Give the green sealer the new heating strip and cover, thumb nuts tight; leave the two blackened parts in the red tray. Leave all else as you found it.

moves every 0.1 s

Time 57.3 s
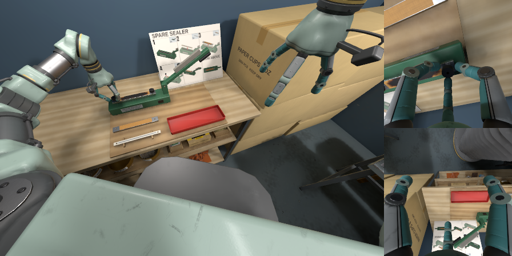C556 R555554319500600500402500520142t500418647i571541647m429541647e611518283 L396611369500600499409500457034t500524646i522487646m478488646e375561303

L501498499501570500500
L501498499501570500500
L501498498500570500500
L500498498500570500500
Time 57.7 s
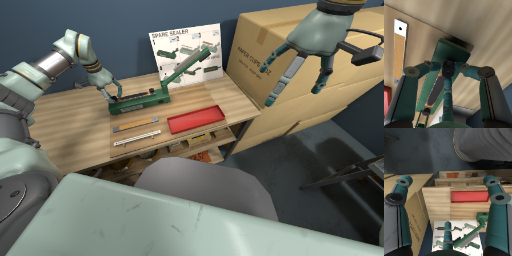C556 R556554319500600500402500520142t500418647i571541647m429541647e611518283 L397611370500600500408500540034t500524646i522488646m478488646e374558302

L500498499500570500500
L500498499500570500500
L501498499500571500500
L501498498501571500500
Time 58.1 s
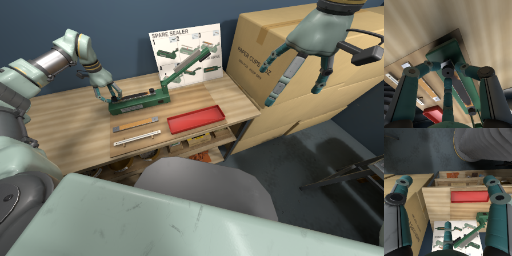C556 R556554319500600500402500520142t500418647i571541647m429541647e611518283 L396611370500600499469501595033t500524646i522488646m478488646e374555303

L501498498501571500500
L501498498501570500500
L501498499500570500500
L501498499500570500500
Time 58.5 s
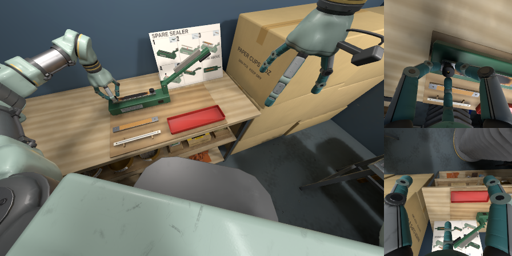C556 R555554319500600500402500520142t500418647i571541647m429541647e611518283 L396611369500600500552500586033t500524646i522488646m478488646e374553302

L501498499500570500500
L501498499500570500500
L501498498500570500500
L501498499501571500500
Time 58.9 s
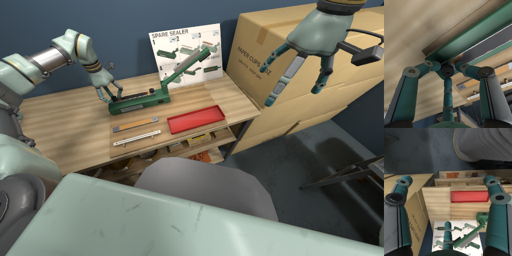C556 R556554319500600500402500520142t500418647i571541647m429541647e611518283 L396611370500600500598500518033t500524646i522488646m478488646e374550302

L501499499501571500500
L500498499500570500500
L501498498500569500500
L501498499500567500500
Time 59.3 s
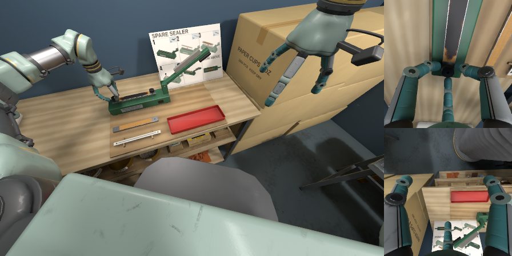C556 R555554319500600500402500520142t500418647i571541647m429541647e611518283 L396611370500600500578500438033t500524646i522488646m478488646e374548302

L501498499500562500500
L500498499500545500500
L501498498500526500500
L501499498500511500500
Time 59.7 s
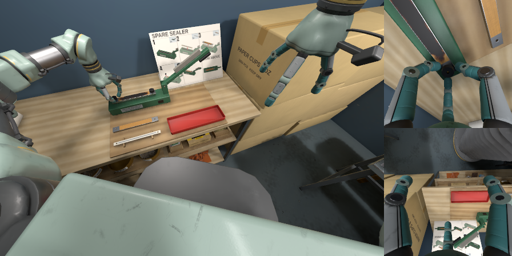C556 R555554319500600500402500520142t500418647i571541647m429541647e611518283 L396611370500600500530500405033t500524646i522488646m478488646e374547302

hold
hold
hold
Lt500497500i497501500m503502500
Lt500496500i496502500m504502500
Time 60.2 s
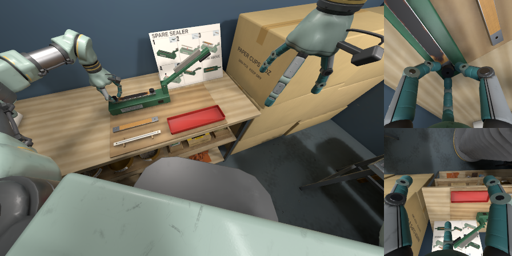C556 R555554319500600500402500520142t500418647i571541647m429541647e611518283 L396611370500600500527500404031t500523646i521488646m480488647e374547302

Lt500496500m504502500
Lt500496500i496502500m504502500
Lt500496500i496502500m504502500
Lt500496500m504502500
Lt500496498i494503497m506504497
Lt500487494i484510491m517510490
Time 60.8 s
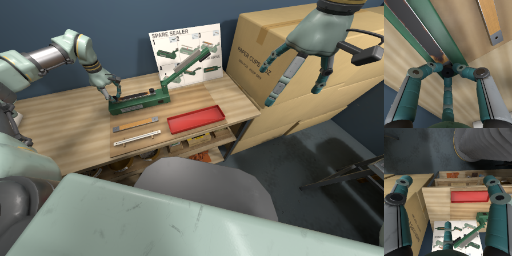C556 R555554319500600500402500520142t500418647i571541647m429541647e611518283 L396611370500600500527500404023t500519647i517490647m483490647e374547302

Lt500480488i474515482m526515481
L501498499500496500500t500478488i473516481m528516480
L501497499500476500500t500479488i473514481m527514481
L501497499500452500500m527514482
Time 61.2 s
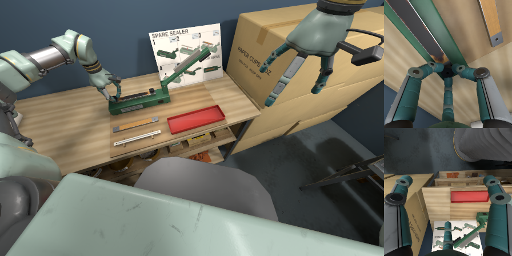C556 R556554319500600500402500520142t500418647i571541647m429541647e611518283 L396612369500600500535500406019t500517646i517492646m485492646e374547302

L501497499500436500500
L501497499500430501500i473513482
L501497499500428501500
L501497499500428501500
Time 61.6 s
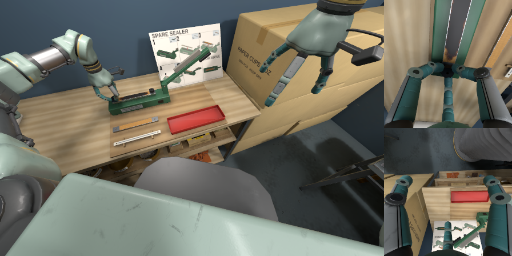C556 R556554319500600500402500520142t500418647i571541647m429541647e611518283 L397612369500600499592500460019t500517645i517492645m484492646e374549302

L500497499501428500500
L500497499501428500500
L500497499500427500500
L500497498500427500500
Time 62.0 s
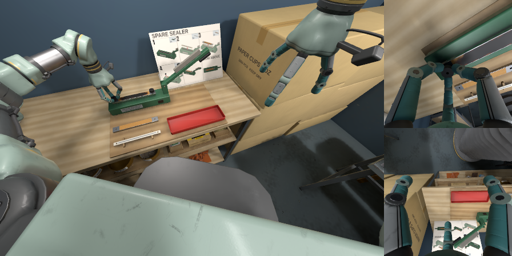C556 R555554319500600500402500520142t500418647i571541647m429541647e611518283 L397612370500600500590500544019t500517645i516492645m484492646e374551302

L500497498500428500500
L500497498500428501500
L500497498500428500500
L500497498500428500500
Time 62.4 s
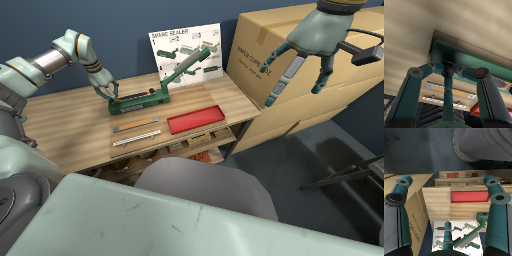C556 R555554319500600500402500520142t500418647i571541647m429541647e611518282 L397612370500600500524500597019t500517645i516492645m484492646e374554302

L501497498500428500500
L501497498500428500500
L501496497500428500500
L501497497500428500500i472512482m528513482
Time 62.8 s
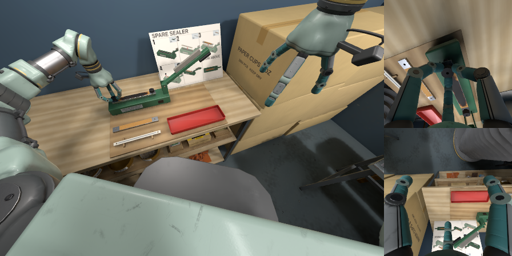C556 R556554319500600500402500520142t500418647i571541647m429541647e611518282 L397612370500600500441500581019t500517645i516492645m484492646e374556302

L501496497499428500500
L501496498499428500500
L502496498500428500500
L502496498500428500500
